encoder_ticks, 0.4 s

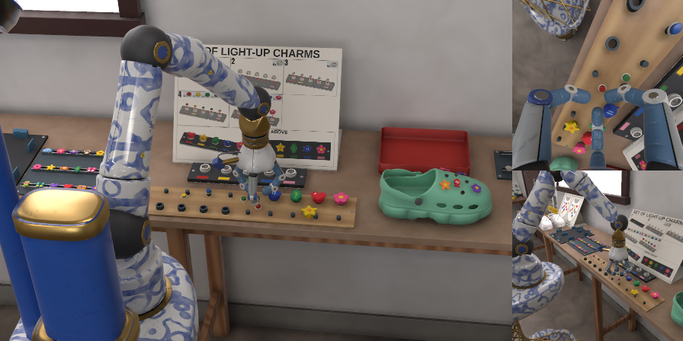R joints 5 28 -28 113 19 44 -43, 427 -196 41, -1 1 -100, 100 -3 -1, 22, tips 0 -19 132, 17 9 132, -16 9 132. Torso joints 450. Base. Camera -1129 -495 1236, 80 15 -58, 16 -99 -4
2106,2371,1726,3337,2269,2545,1555,22,0,-19,132,17,9,132,-16,9,132,450,0,0,2048

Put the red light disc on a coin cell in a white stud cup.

2106,2404,1730,3335,2300,2520,1598,22,0,-19,132,17,9,132,-16,9,132,450,0,0,2048
